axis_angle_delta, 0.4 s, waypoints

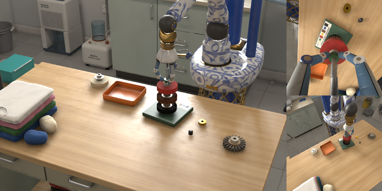R 479 -95 189, 0 0 -100, 98 -22 0, 26, tips 0 -22 147, 17 10 147, -18 10 147. Base. Camera 2023 522 1105, -77 -37 -52, -42 91 -2

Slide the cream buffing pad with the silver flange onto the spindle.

position: 0.0 0.0 0.0; rotation: -0.97 -0.22 0.11 0.4; gripper: 4.8; thumb: 0.0 -1.1 0.0; index: 1.0 0.5 0.0; middle: -0.9 0.5 0.0
base: 0.0 0.0 0.0
